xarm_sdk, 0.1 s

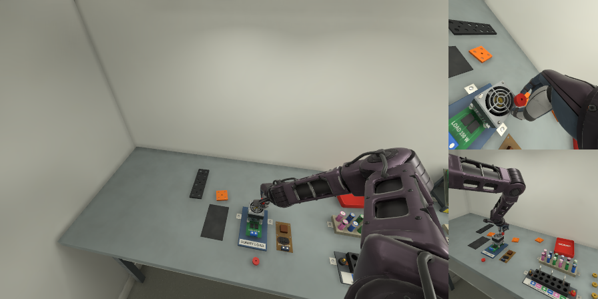R 458 -355 109, 0 0 -100, 94 -33 0, 19, tips 13 17 105, 13 61 106, 5 37 61, -8 33 53, -18 34 46. Base. Camera 127 -38 758, 69 -30 -66, -41 -91 0
arm.set_servo_cartesian([458.2, -355.2, 108.9, -179.7, 0.0, 70.7])
arm.set_gripper_position(200)
arm.move_thumb(12.9, 17.2, 104.7)
arm.move_index(13.0, 60.8, 105.6)
arm.move_middle(5.4, 36.7, 60.8)
arm.move_ring(-8.3, 33.4, 52.6)
arm.move_little(-18.4, 34.2, 46.4)
base.move(0.0, 0.0, 0.0)

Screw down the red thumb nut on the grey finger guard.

arm.set_servo_cartesian([458.9, -355.3, 109.4, -180.4, -0.3, 100.7])
arm.set_gripper_position(202)
arm.move_thumb(13.0, 16.9, 104.7)
arm.move_index(13.1, 60.7, 105.7)
arm.move_middle(5.4, 36.3, 62.1)
arm.move_ring(-8.3, 33.8, 53.5)
arm.move_little(-18.4, 34.2, 47.4)
base.move(-0.1, 0.0, 0.0)
